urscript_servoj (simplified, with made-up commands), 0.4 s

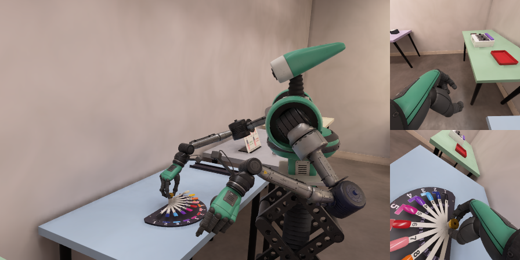R joints 65 18 -81 72 69 -45 -9, 532 56 74, -1 -1 -100, 50 87 -1, 20, tips 14 30 124, 24 65 126, 5 65 125, -10 41 58, -21 40 52. L joints -39 22 58 135 24 -74 84, 260 583 220, 54 1 -84, 5 -100 2, 21, tips 15 -22 124, 15 -72 125, 7 -44 74, -9 -40 66, -21 -39 60. Torso joints 292. Base. Camera 65 1428 677, 25 -95 -20, -96 -27 4
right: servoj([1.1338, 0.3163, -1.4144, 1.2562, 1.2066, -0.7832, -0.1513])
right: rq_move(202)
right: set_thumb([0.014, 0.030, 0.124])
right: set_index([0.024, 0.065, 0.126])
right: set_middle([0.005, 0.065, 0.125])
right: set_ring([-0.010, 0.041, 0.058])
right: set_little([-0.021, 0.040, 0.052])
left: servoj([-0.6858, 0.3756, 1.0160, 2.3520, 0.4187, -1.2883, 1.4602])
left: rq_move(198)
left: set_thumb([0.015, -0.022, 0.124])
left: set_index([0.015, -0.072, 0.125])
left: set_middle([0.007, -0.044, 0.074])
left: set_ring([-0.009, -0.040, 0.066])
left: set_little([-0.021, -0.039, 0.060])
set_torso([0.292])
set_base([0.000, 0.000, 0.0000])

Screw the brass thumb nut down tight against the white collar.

right: servoj([1.0483, 0.2648, -1.3893, 1.4093, 0.4948, -1.0791, 0.9649])
right: rq_move(240)
right: set_thumb([0.016, 0.043, 0.120])
right: set_index([0.023, 0.058, 0.123])
right: set_middle([0.005, 0.059, 0.123])
right: set_ring([-0.010, 0.043, 0.056])
right: set_little([-0.022, 0.042, 0.051])
left: set_thumb([0.015, -0.021, 0.124])
left: set_ring([-0.010, -0.040, 0.066])
set_base([0.000, 0.000, -0.0001])
